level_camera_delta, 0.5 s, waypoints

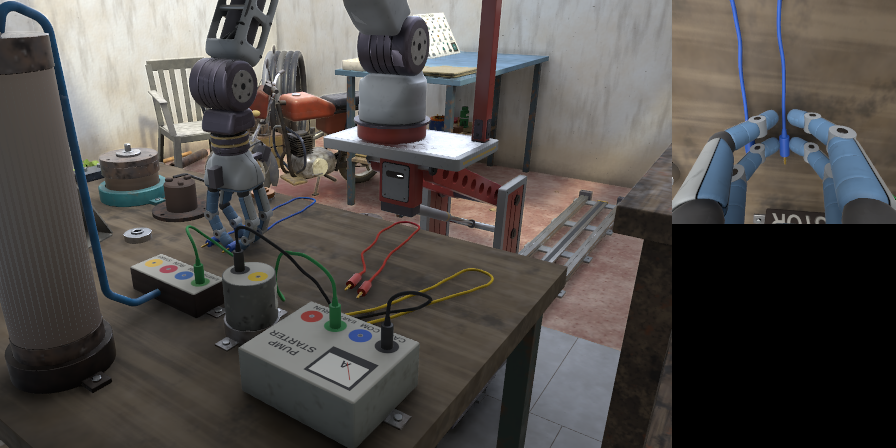R -163 378 885, 2 100 4, 87 0 -49, 9, tips 18 -13 146, 18 12 147, -18 13 147, -18 -13 147. Camera 395, 0 38 93, 100 1 0

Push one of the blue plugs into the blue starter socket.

R500503500500500500491t500509500i500490500m500499500r500501500
